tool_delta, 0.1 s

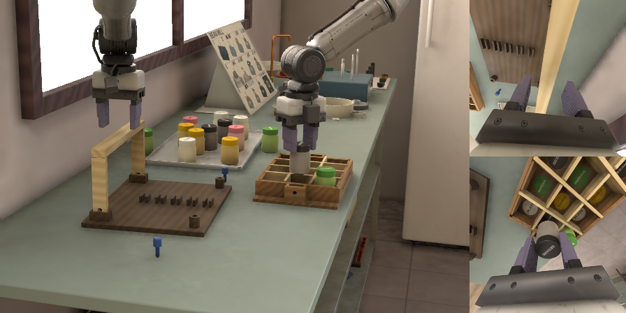R 147 419 1626, 0 100 0, 87 0 50, 39. L -229 360 1559, 0 100 0, -98 0 18, 55. Base. Camera 539, 0 27 96, 100 -2 0

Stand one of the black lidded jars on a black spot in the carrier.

R500501504500500500490 L500500500 B500500500
